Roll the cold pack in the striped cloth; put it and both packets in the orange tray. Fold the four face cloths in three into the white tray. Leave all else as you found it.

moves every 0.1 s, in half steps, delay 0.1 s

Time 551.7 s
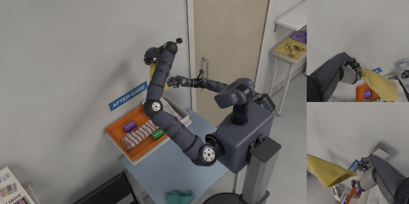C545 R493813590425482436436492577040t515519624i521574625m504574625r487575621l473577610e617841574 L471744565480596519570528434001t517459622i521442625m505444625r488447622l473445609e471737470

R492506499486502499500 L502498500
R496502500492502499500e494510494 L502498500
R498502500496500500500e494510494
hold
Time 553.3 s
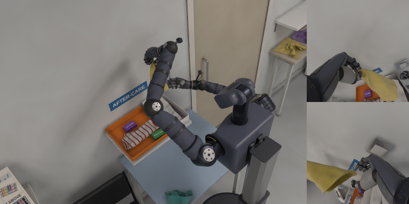C545 R491814590425476439437500578040t515519624i521574625m504574625r487575621l473577610e615843573 L472743565480596519570528435001t517459622i521442625m505444625r488447622l473445609e472737471

hold
hold
hold
hold
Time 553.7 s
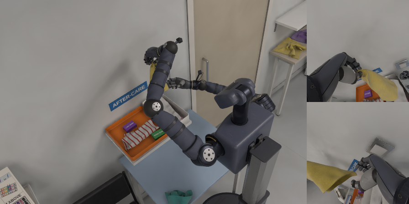C545 R491814590425476439437500578040t515519624i521574625m504574625r487575621l473577610e615843573 L472743565480596519570528435001t517459622i521442625m505444625r488447622l473445609e472737471

hold
R498500498 L500500498
R496500496 L502500496500502500500
R492500496502500502500 L502498496500504500500
R488502493504498504500 L502498494500506500500
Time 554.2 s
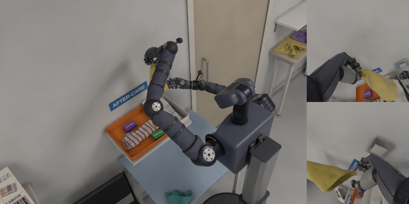C545 R490814590425476439437500578040t515519624i521574625m504574625r487575621l473577610e615843573 L472743565480596519570528434001t517459622i521442625m505444625r488447622l473445609e471737470

R487504491506498504500 L504500492500508500500
R485502491506498504500 L504500492500508500500
R483502491506498504500 L504500492500508500500
R485502491506498504500 L506500492500508500500
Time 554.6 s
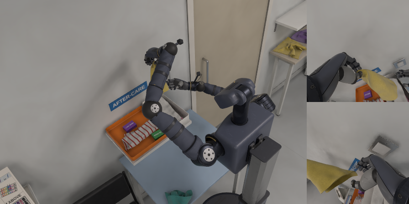C545 R488815588426476437436495577040t515519624i521574625m504574625r487575621l473577610e610846570 L473743563481596520567528431001t517459622i521442625m505444625r488447622l473445609e470738469

R485502491504498504500 L506500492500508500500
R485502491504498504500 L506498492500508500500
R485504489506498504500 L504498492500508500500e495498488
R485502489506498504500 L504500492500508500500
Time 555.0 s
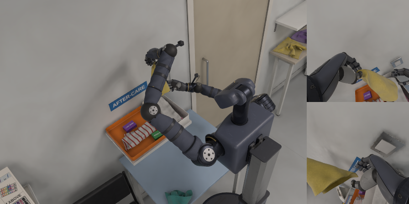C545 R484815586428476435435490575040t515519624i521574625m504574625r487575621l473577610e605848568 L474743562482596521562528427001t517459622i521442625m505444625r488447622l473445609e468739467

R485502491506498504500 L504500492500508500500
R485502491504498504500 L504500492500508500500
R486502493504500504500 L504500494500506500500
R490502495504500502500 L504500496500506500500
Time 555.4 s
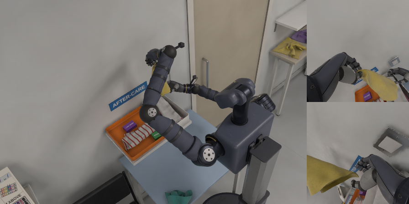C545 R481816584430476433434485574040t515519624i521574625m504574625r487575621l473577610e600850565 L475743560483596522558528423001t517459622i521442625m505444625r488447622l473445609e466739464

R494502496 L504498496
R496500498
R498500498
hold
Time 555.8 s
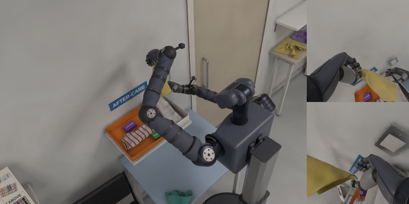C545 R479816583430476432434483573040t515519624i521574625m504574625r487575621l473577610e598851564 L476743560484596523556528422001t517459622i521442625m505444625r488447622l473445609e466739464

hold
hold
hold
hold
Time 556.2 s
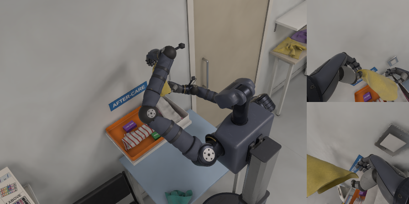C545 R479816583430476432434483573040t515519624i521574625m504574625r487575621l473577610e598851564 L476743560484596523556528422001t517459622i521442625m505444625r488447622l473445609e466739464

hold
hold
hold
hold
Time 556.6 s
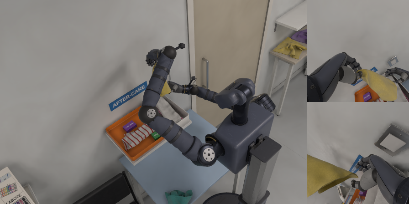C545 R479816583430476432434483573040t515519624i521574625m504574625r487575621l473577610e598851564 L476743560484596523556528422001t517459622i521442625m505444625r488447622l473445609e466739464

hold
hold
hold
hold
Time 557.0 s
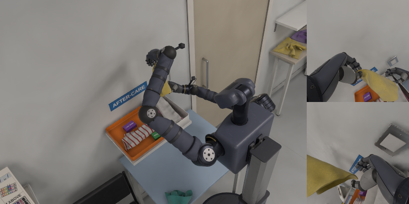C545 R479816583430476432434483573040t515519624i521574625m504574625r487575621l473577610e598851564 L476743560484596523556528422001t517459622i521442625m505444625r488447622l473445609e466739464

hold
hold
hold
hold
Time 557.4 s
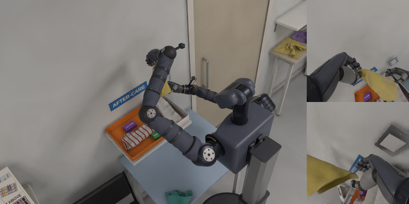C545 R479816583430476432434483573040t515519624i521574625m504574625r487575621l473577610e598851564 L476743560484596523556528422001t517459622i521442625m505444625r488447622l473445609e466739464

hold
hold
R498498498
R494498496t500501500
R487496489i500499500
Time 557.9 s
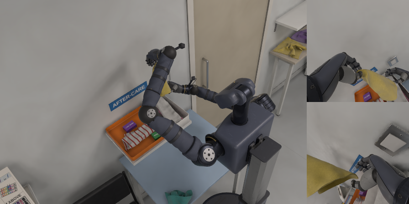C545 R479816583430476432434483573040t515519624i521574625m504574625r487575621l473577610e598851564 L476743560484596523556528422001t517459622i521442625m505444625r488447622l473445609e466739464

R481494485
R475490482
R473490482r500499500l500499500
R477492483
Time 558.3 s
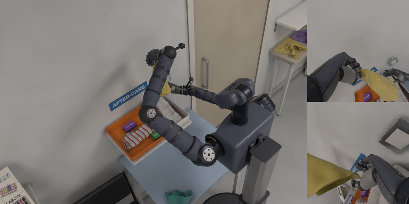C545 R474815580430476432434483573039t515520624i521574625m504574625r487575621l473577610e595850564 L476743560484596523556528422001t517459622i521442625m505444625r488447622l473445609e466739464

R483494487
R489496491 L502500500500502500500
R494498496
R498498498
